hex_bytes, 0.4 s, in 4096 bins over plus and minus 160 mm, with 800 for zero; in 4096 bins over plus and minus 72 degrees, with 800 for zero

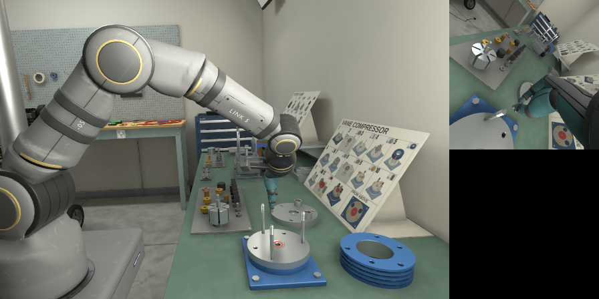R 106 265 613, -1 100 0, 8 0 100, 0, tips 13 32 104, 13 49 105, 5 37 59. Base. Camera 368, -1 20 98, 100 4 0

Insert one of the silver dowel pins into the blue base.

7387199558067FA89CFE5800800800800800800800800800800800800
